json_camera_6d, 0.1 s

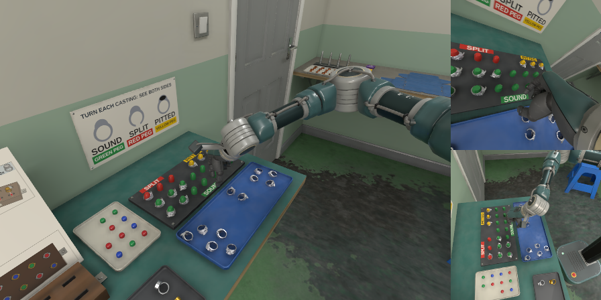R -30 85 759, -8 85 52, -33 -51 79, 17, tips 14 24 125, 15 70 126, 6 43 74, -9 41 66, -21 39 60. Base. Camera 550, 1 -84 -55
{"arm": {"position": [-0.030, 0.085, 0.759], "rotation": [-0.940, 0.112, -0.324, -0.334, -0.512, 0.791], "gripper": 0.017, "thumb": [0.014, 0.024, 0.125], "index": [0.015, 0.070, 0.126], "middle": [0.006, 0.043, 0.074], "ring": [-0.009, 0.041, 0.066], "little": [-0.021, 0.039, 0.060]}, "base": [0.000, 0.000, 0.000]}

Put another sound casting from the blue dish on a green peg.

{"arm": {"position": [0.027, 0.079, 0.770], "rotation": [-0.967, 0.088, -0.240, -0.250, -0.526, 0.813], "gripper": 0.018, "thumb": [0.015, 0.024, 0.125], "index": [0.015, 0.069, 0.126], "middle": [0.006, 0.043, 0.074], "ring": [-0.009, 0.041, 0.066], "little": [-0.021, 0.039, 0.060]}, "base": [0.000, 0.000, 0.000]}
